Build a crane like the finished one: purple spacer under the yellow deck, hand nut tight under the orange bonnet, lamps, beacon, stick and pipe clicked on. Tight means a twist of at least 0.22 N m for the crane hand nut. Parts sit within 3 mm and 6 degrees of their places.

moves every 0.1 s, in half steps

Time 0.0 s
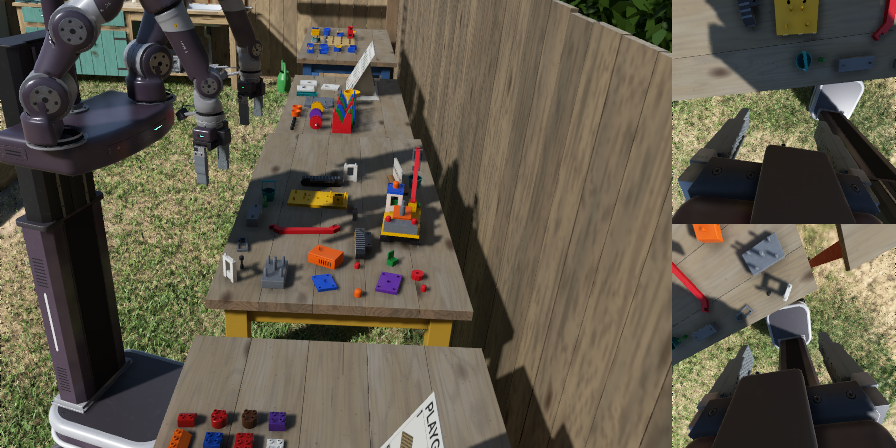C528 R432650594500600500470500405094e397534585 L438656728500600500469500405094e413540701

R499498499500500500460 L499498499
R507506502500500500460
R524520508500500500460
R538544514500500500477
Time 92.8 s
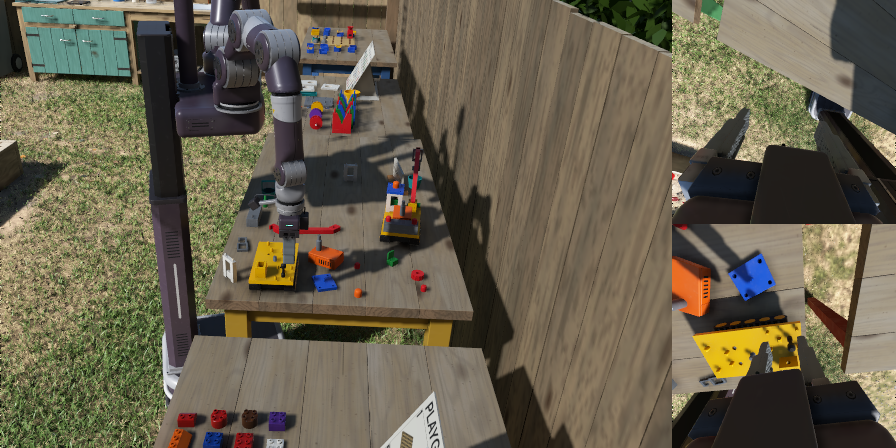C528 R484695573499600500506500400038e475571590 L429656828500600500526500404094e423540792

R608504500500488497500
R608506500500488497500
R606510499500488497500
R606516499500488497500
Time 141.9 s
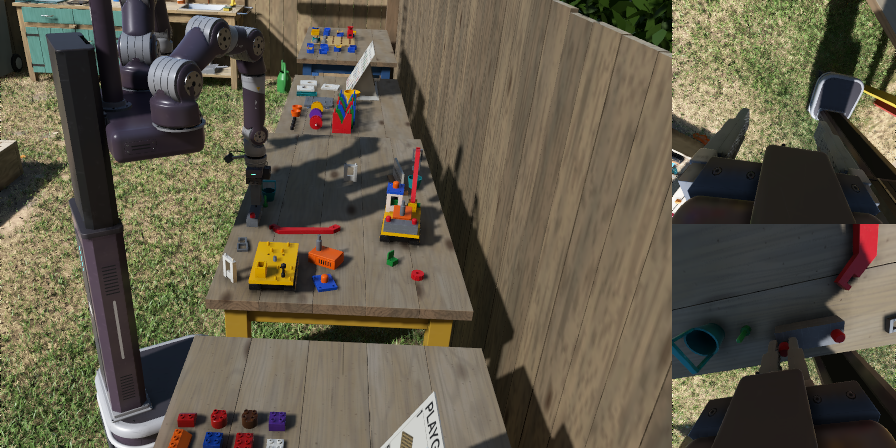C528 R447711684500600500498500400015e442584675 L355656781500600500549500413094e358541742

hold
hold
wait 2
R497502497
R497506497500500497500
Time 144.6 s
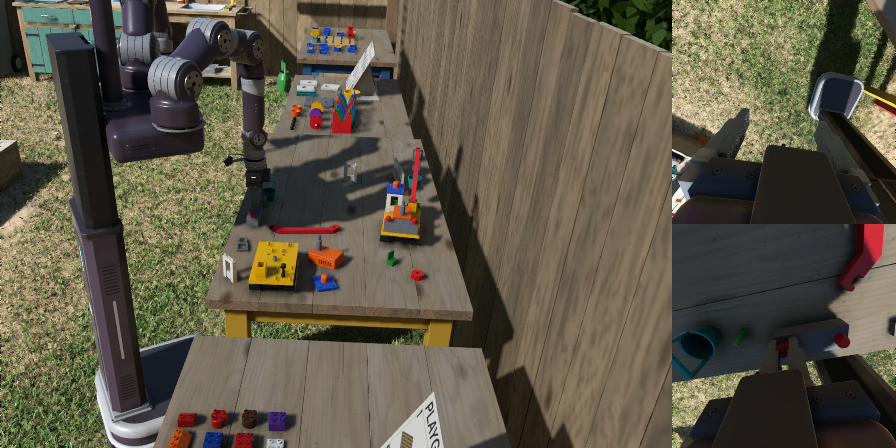C528 R447713684501600500498500400015e442586675 L355656781500600500549500413094e358541742

hold
hold
R499504496
R499508496
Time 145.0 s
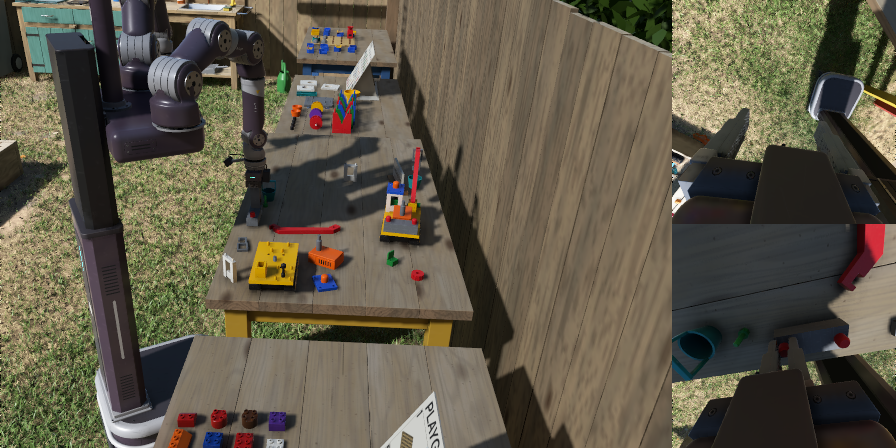C528 R447714683501600500498500400015e442587675 L355656781500600500549500413094e358541742

hold
R500500497500500500510
R500500497500500500508
hold
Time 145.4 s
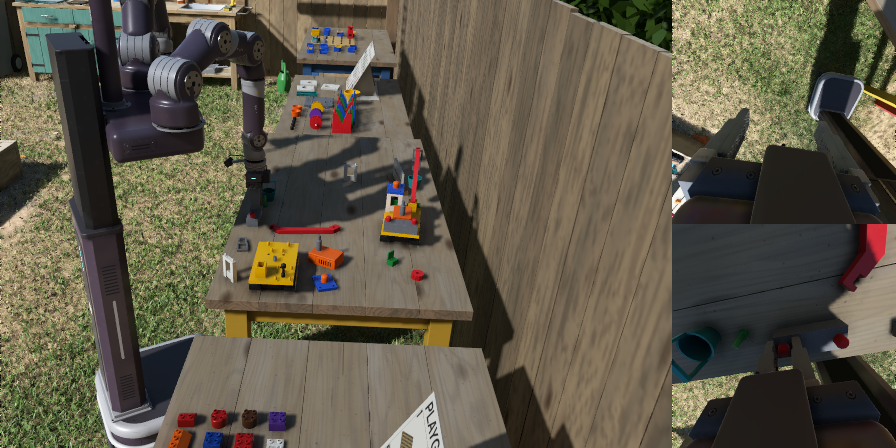C528 R447714684501600500498500400023e442587676 L355656781500600500549500413094e358541742

hold
R497498497
R497488497
R500478497
R500470497
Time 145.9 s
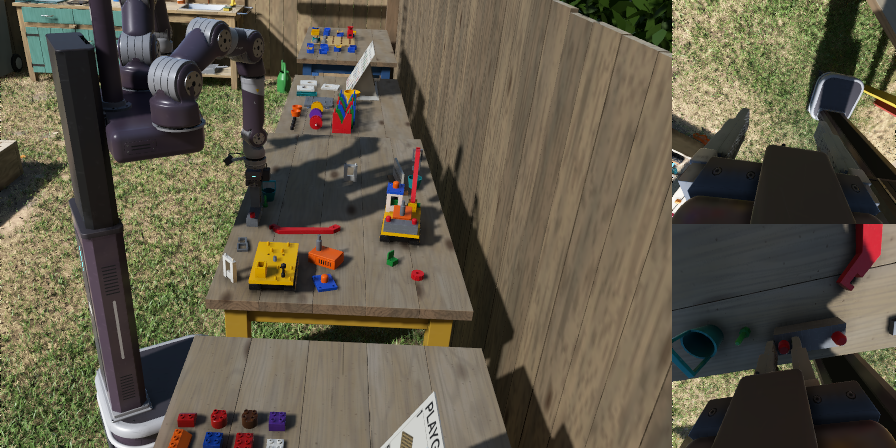C528 R447712684501600500498500400023e442585676 L355656781500600500549500413094e358541742

R499464496
R499466496
R499472496
R497484497
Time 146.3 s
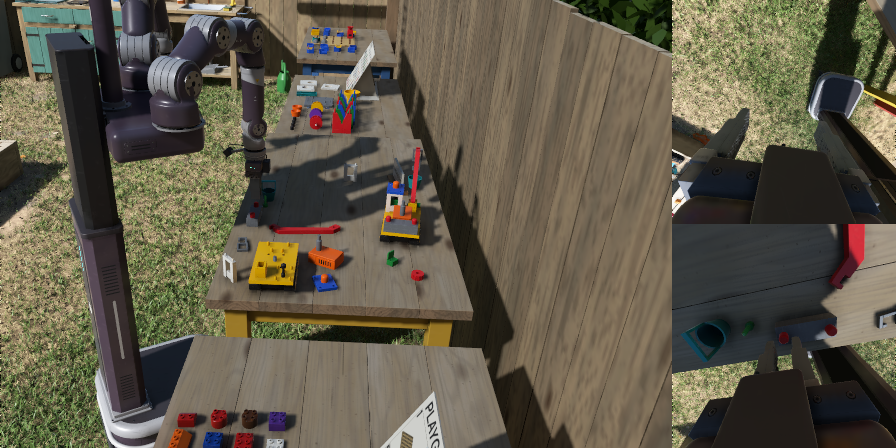C528 R447704683501600500498500400023e442578675 L355656781500600500549500413094e358541742

hold
R499500496
hold
hold
R503482492
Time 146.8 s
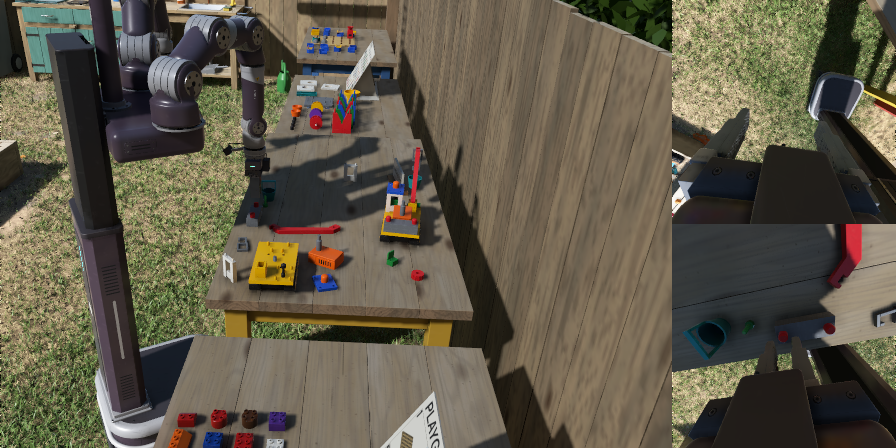C528 R447704683501600500498500400023e442577676 L355656781500600500549500413094e358541742

R509462483
R518454469
R527454456500500503500
R533464444
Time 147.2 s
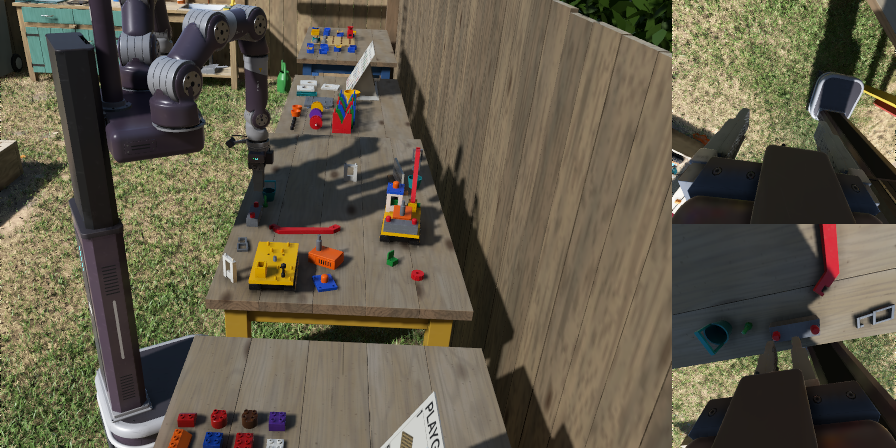C528 R451695678500600500498500400023e446568669 L355656781500600500549500413094e358541742

R536480442
R528498451
R519510465
R506508480
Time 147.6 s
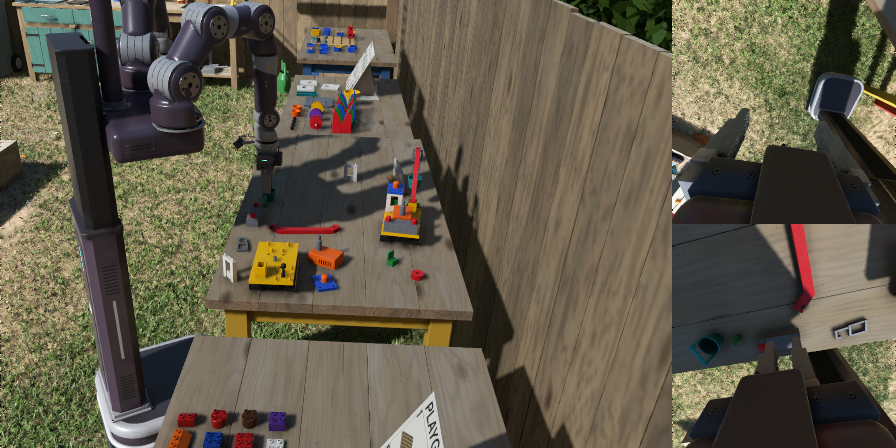C528 R457693668499600500498500400023e451567661 L355656781500600500549500413094e358541742

R500502492
R499500496
hold
B501500500
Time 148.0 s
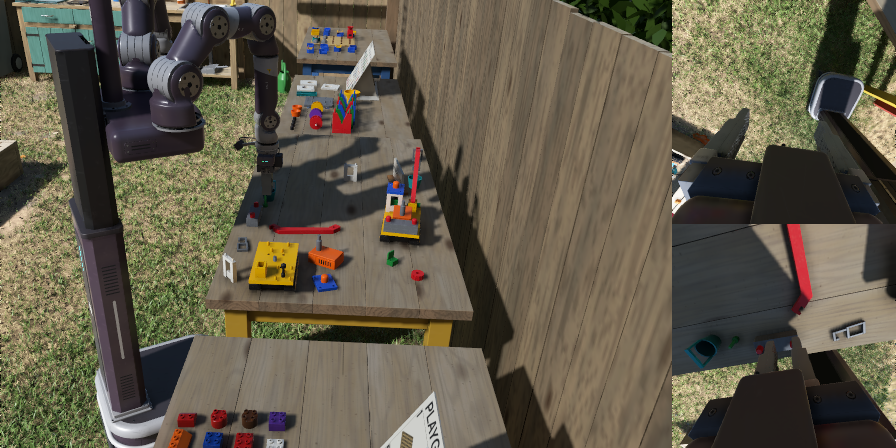C528 R458694668499600500498500400023e452567660 L355656781500600500549500413094e358541742

B508498500
B520496501
B534494501
B545491501
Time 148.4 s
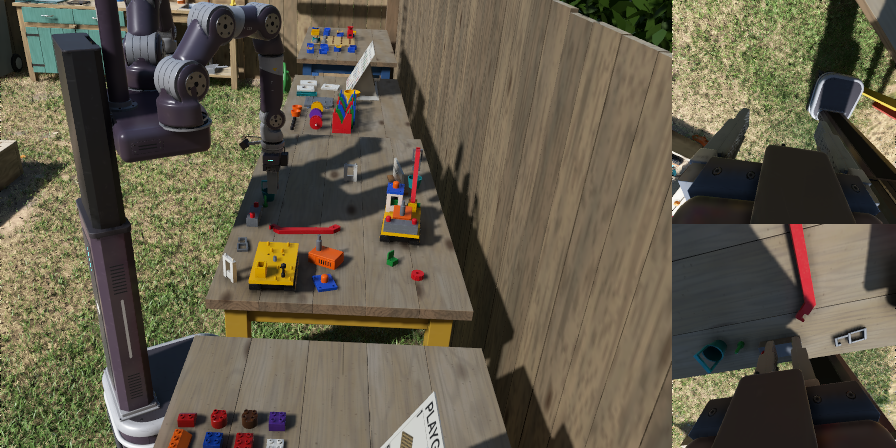C528 R464693670500600500498500400023e460567663 L361656783501600500549500413094e366541745

B552490501
B555490501
B552490501
B546491501
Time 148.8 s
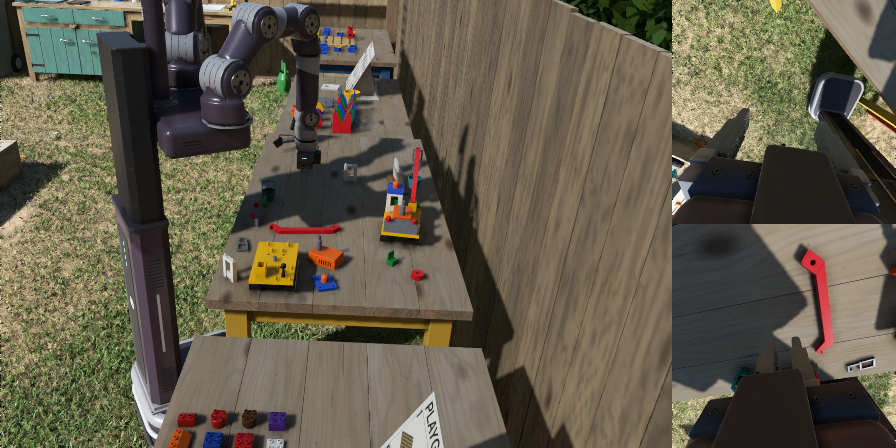C528 R489694679499600500499500400023e482567671 L385656792500600499549500413094e388541753

B536493501
B523495501
B509498500
hold
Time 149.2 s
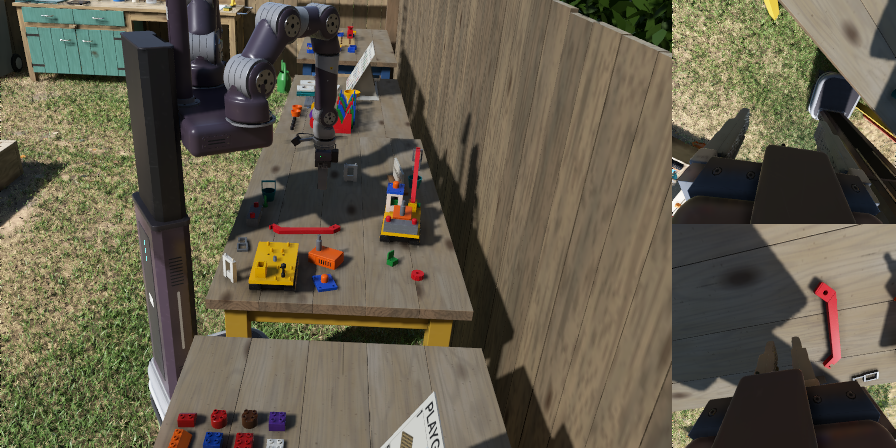C528 R499694683499600500499500400023e492567675 L396656795499600500550500413094e398541756

hold
hold
hold
hold
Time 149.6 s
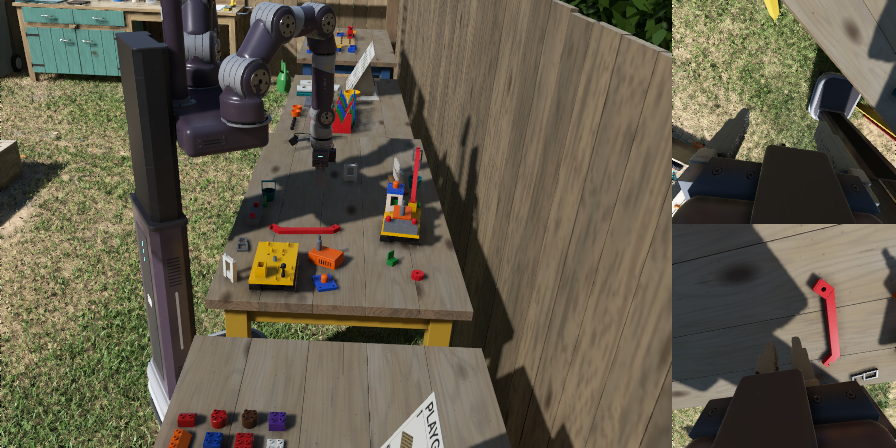C528 R498694682500600500499500400023e492567675 L394656795500600500550500413094e398541756

hold
hold
hold
R512492478500492500529
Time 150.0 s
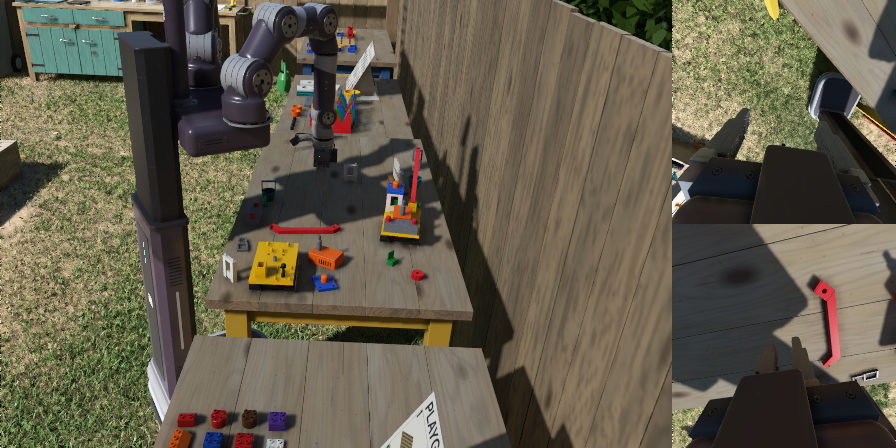C528 R498694682500600500499500400023e492567675 L395656795500600500550500413094e398541756

R531488460500482500500
R546492440500472500500
R555496424500464500500
R560498415500456500500
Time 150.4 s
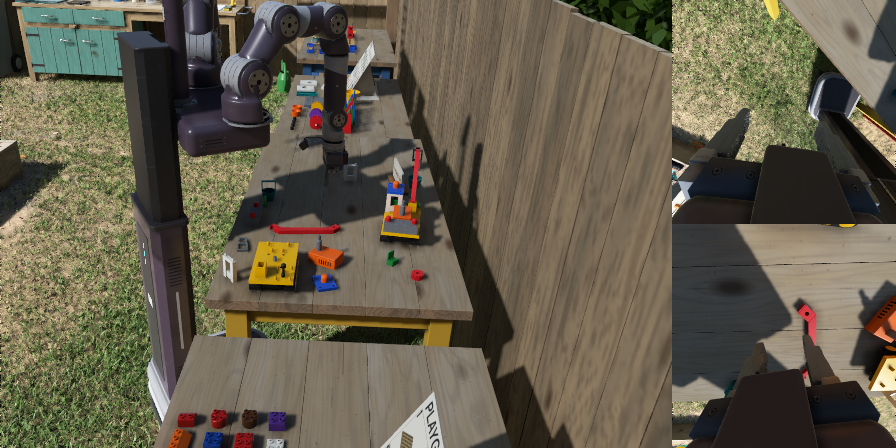C528 R508692671499600500519500402052e500565664 L395656795500600500550500413094e398541756

R562500411500450500500e546504424 Le500498500
R562504411501444499500e541508421 Le500498500
R562504411501442499500e540508423 Le499500501
R565504411500440500500
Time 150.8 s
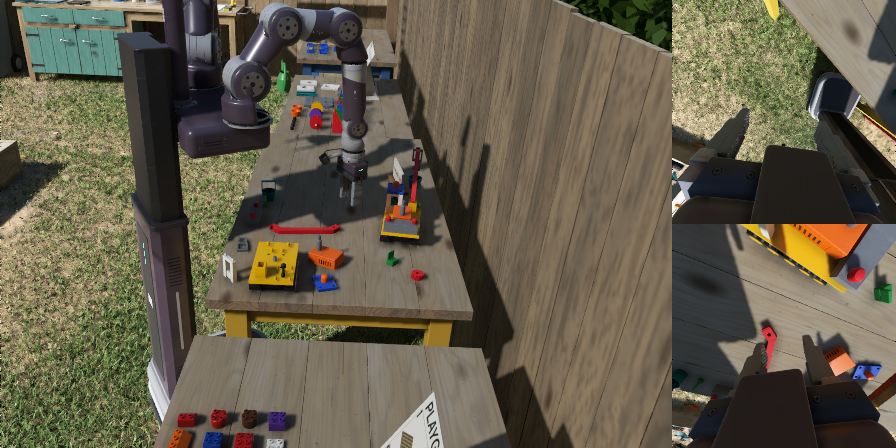C528 R523692652499600501557501418052e510567647 L395656795500600500550500413094e398541756

R565504411499438499500
R566504410499438499500
R566506413499438499500
R563508413499438499500
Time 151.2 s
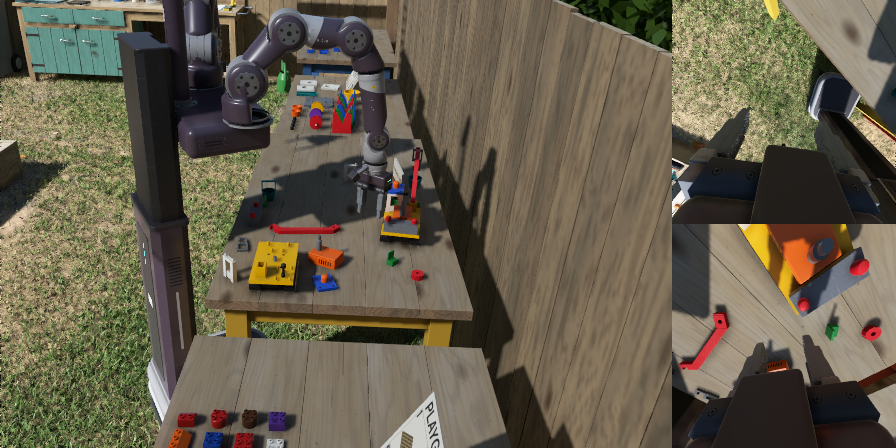C528 R537693634499600501588501452052e517570631 L395656795500600500550500413094e398541756

R566508413500438497500
R566508413500440497500
R565510414499442499500
R566514416499446499500
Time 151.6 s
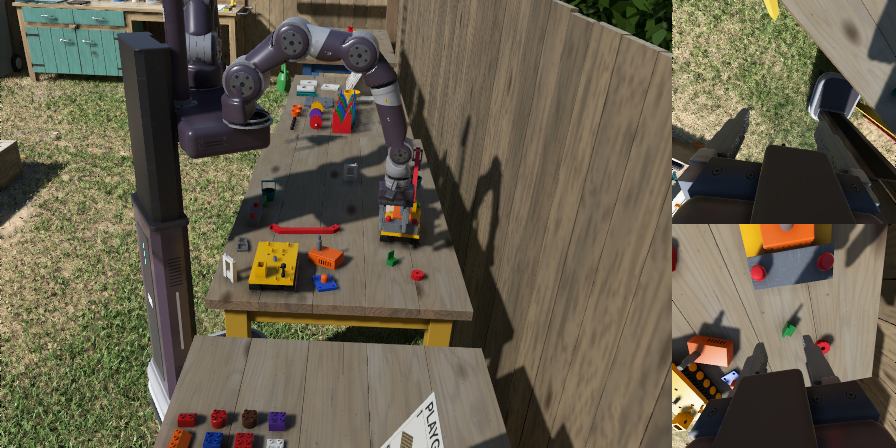C528 R552696615499600501600501496052e521576618 L395656795500600500550500413094e398541756

R565518417499450499500
R559524422499458499500
R551532432500464497500
R534538457500476497500
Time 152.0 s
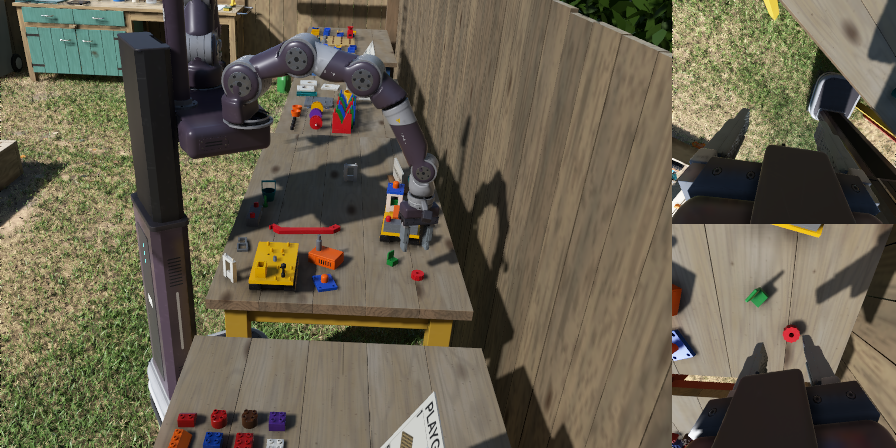C528 R565701598499600501596501529052e524589607 L395656795500600500550500413094e398541756

R515538481499488499500
R503524494
hold
hold
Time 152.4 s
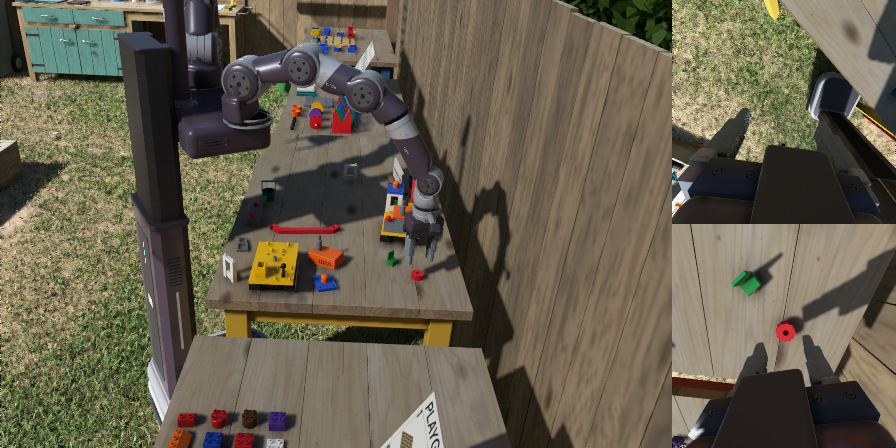C528 R567707595499600500594501534052e525596606 L395656795500600500550500413094e398541756

hold
hold
hold
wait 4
R499498501
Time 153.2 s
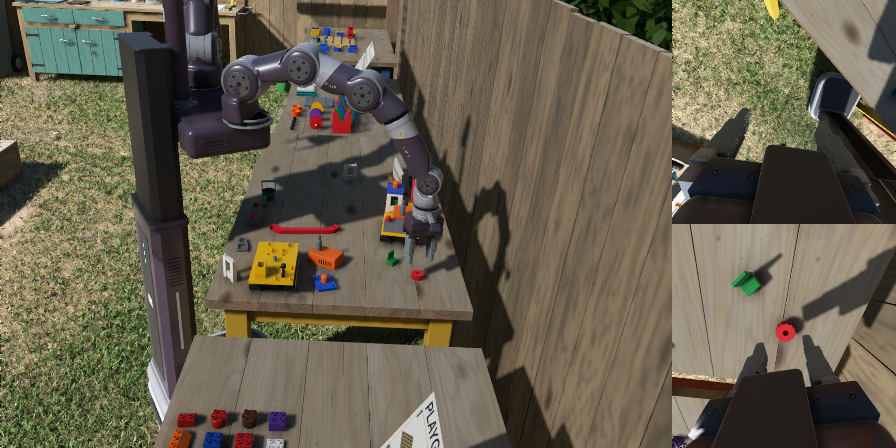C528 R567707596499600500594500534052e525596606 L395656795500600500550500413094e398541756

hold
hold
hold
R500516500500500497500
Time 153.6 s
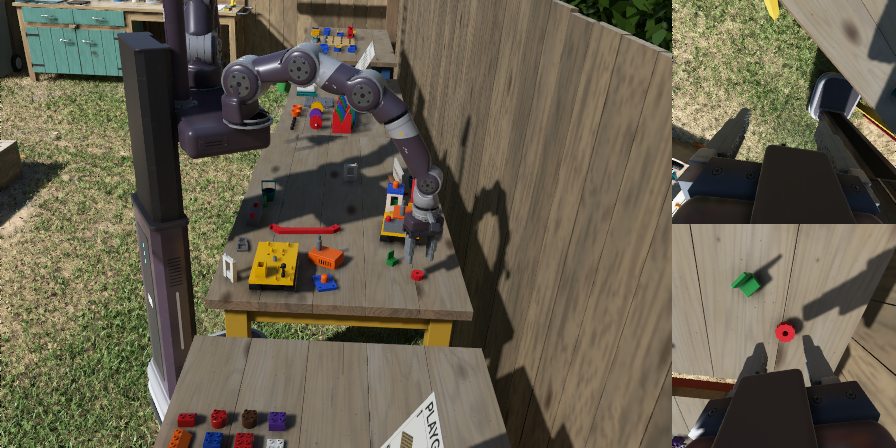C528 R567707596500600500594500534052e525595606 L395656795500600500550500413094e398541756

R500536503
R500548503
R500548500500498500500
R499540499
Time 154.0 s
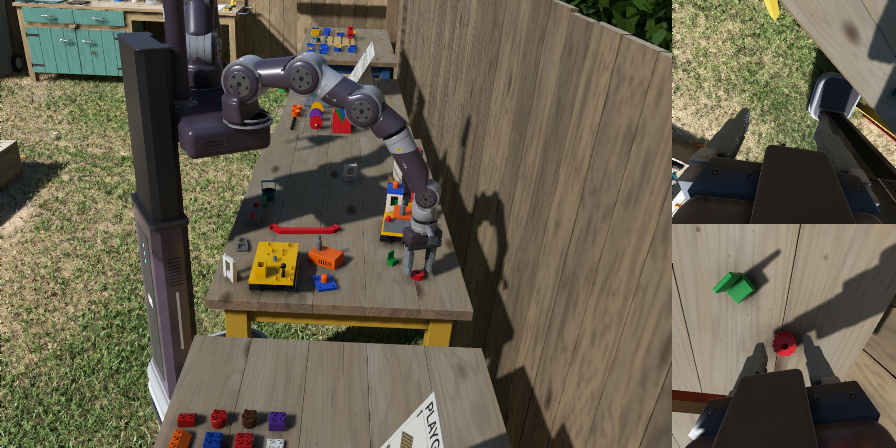C528 R567718596500600500594500534052e525605607 L395656795500600500550500413094e398541756

R499528499
hold
R499502499
hold
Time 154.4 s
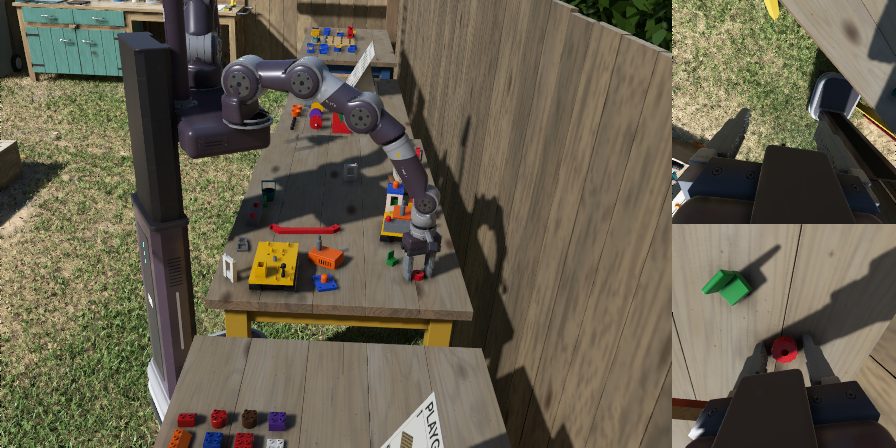C528 R567721596500600500594500534052e524609607 L395656795500600500550500413094e398541756

hold
hold
R497498500500500500460
R497498500500500500460
R499498499500500500460
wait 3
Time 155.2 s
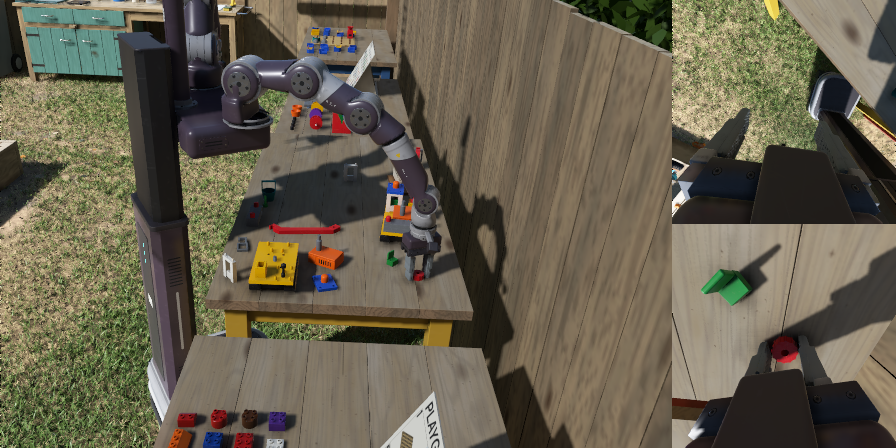C528 R567720596500600500594500534032e524610607 L395656795500600500550500413094e398541756

R499498501500500500468
hold
hold
hold
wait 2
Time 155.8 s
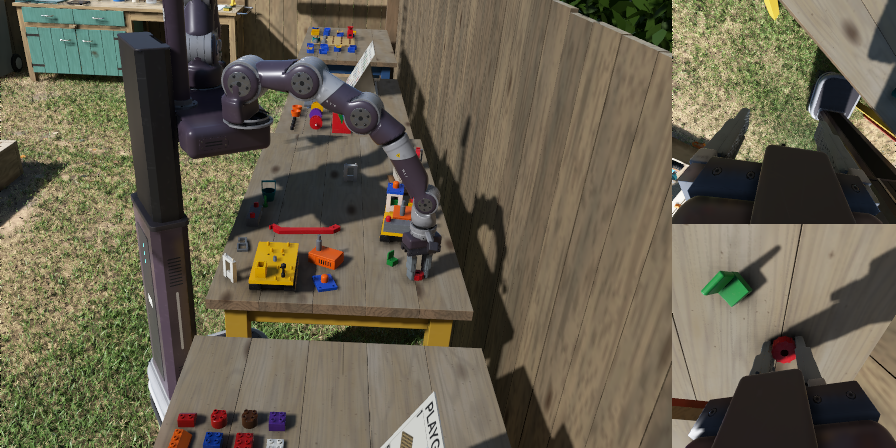C528 R567720596500600500594500534032e524610607 L395656795500600500550500413094e398541756

R499476499
R497454500
R490438507
R478430518500500500500
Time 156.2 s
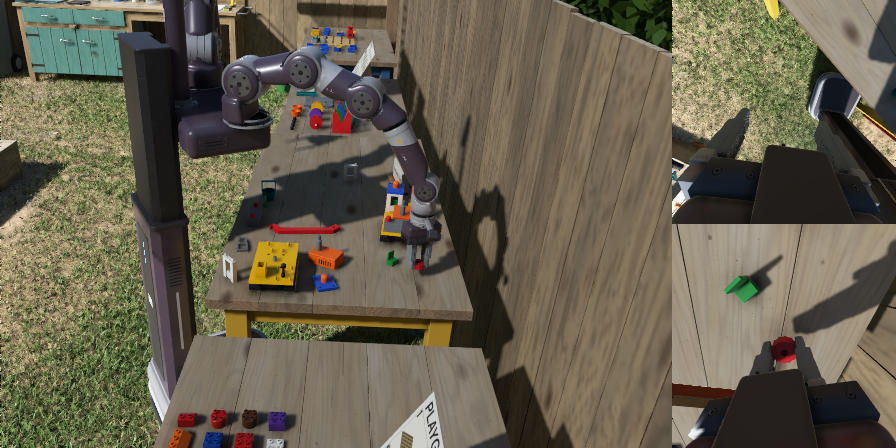C528 R566710598501600500594499534032e525600607 L395656795500600500550500413094e398541756

R461432534
R443440551
R432450562
R427460566
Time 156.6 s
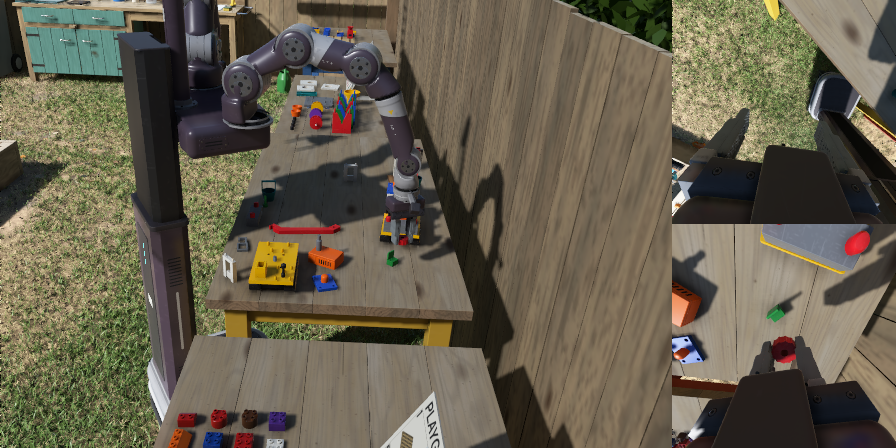C528 R554698609501600499594499534032e522581613 L395656795500600500550500413094e398541756

R426470567
R426476567
R426480567
R424482569
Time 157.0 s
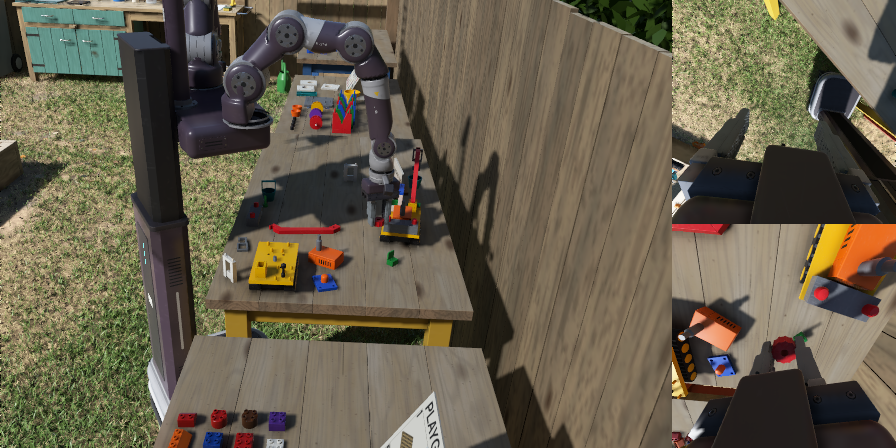C528 R538693624501600500594499534032e517570623 L395656795500600500550500413094e398541756

R429488564
R433492557
R449500545
R464506531
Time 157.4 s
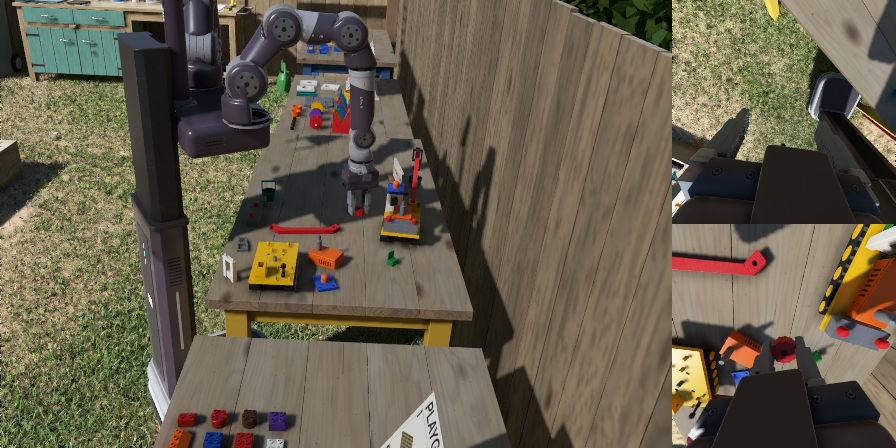C528 R526692636501600500594499534032e513566633 L395656795500600500550500413094e398541756

R480506516
hold
R499498499500500500500
R500498497
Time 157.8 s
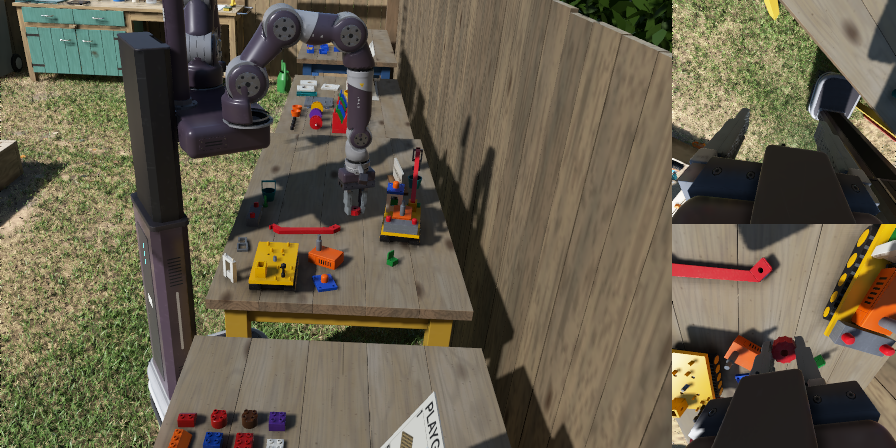C528 R524693637501600500594499534032e512567635 L395656795500600500550500413094e398541756

hold
hold
hold
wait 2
R500500497
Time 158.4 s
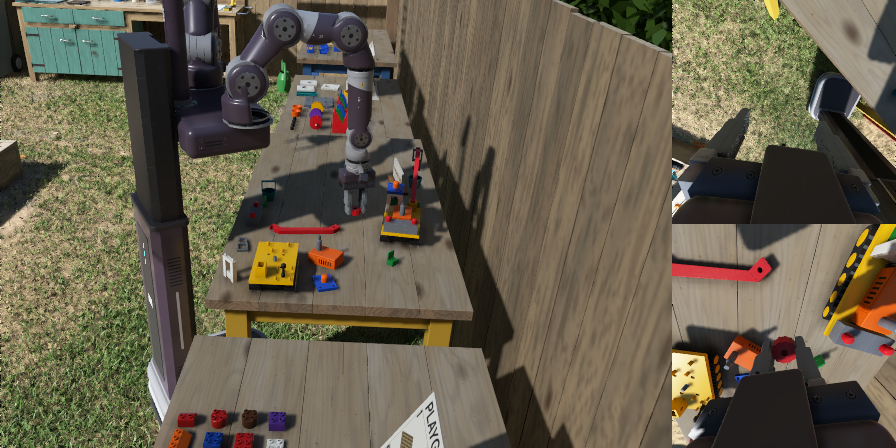C528 R524693637501600500594499534032e512567635 L395656795500600500550500413094e398541756

hold
hold
hold
B499501497
B496502490
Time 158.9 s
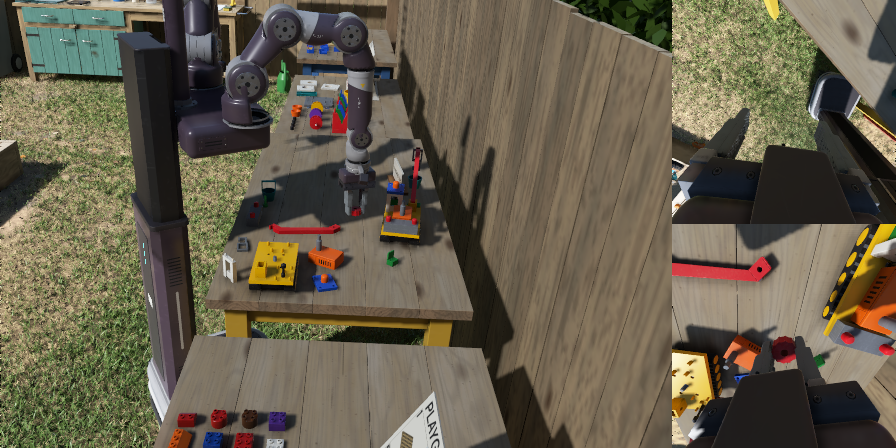C528 R524693637501600500594499534032e512567635 L395656795500600500549500413094e398541757

B492504479
B489507467
B485510456
B482512448
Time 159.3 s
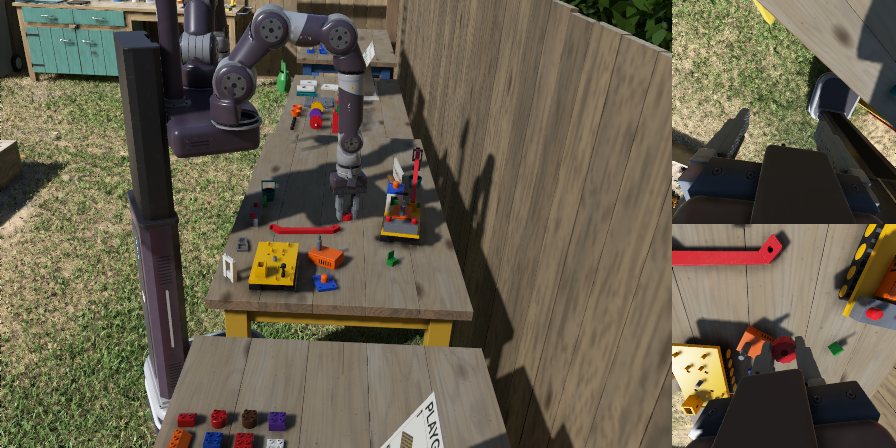C528 R516693626500600500597500525032e504567626 L403656796500600500541500409094e402541758

B479513440
B477515433
B475516428
B475517425
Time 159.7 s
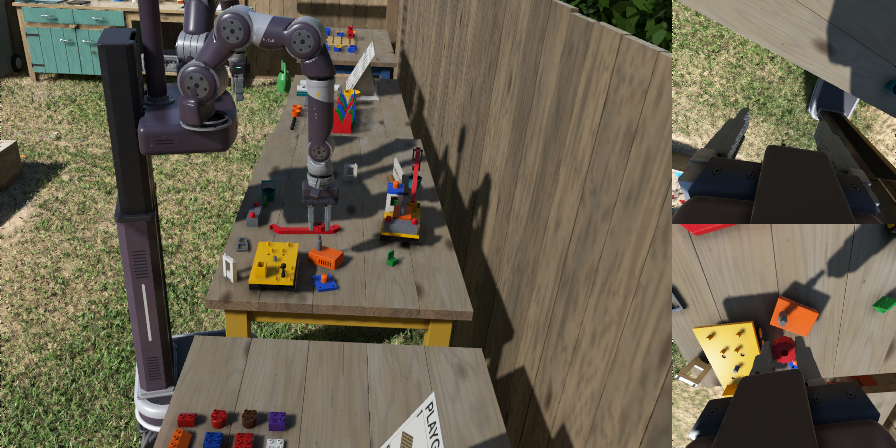C528 R496693608501600500600499505032e484567609 L419656797500600500522500402094e410541759

B474518423
B474518424
B474517426
B476516430
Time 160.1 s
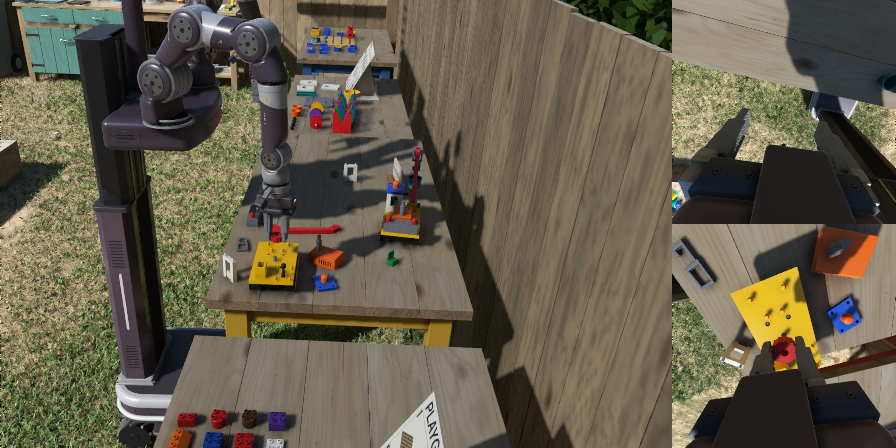C528 R468693592501600500598499482032e457567596 L437656793500600500498500400094e421541759

B478515435
B480513442
B483511449
B486509459
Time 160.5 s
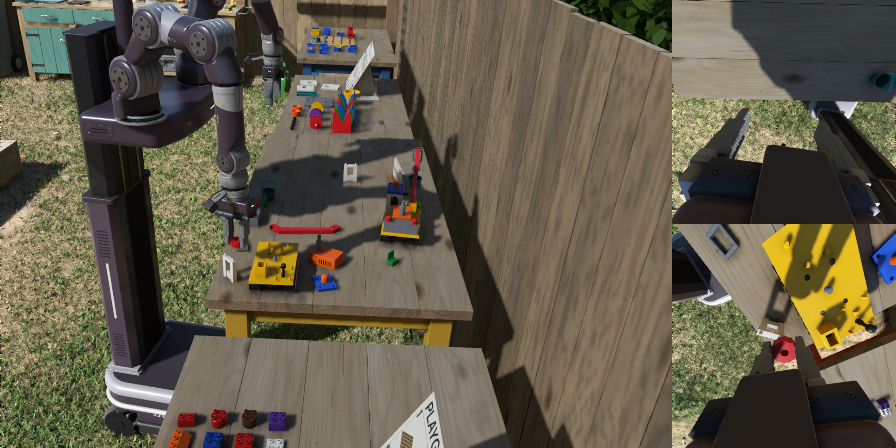C528 R444693584501600500593499464032e435567590 L451656788500600500480500402094e428541757

B489506469
B493504480
hold
hold
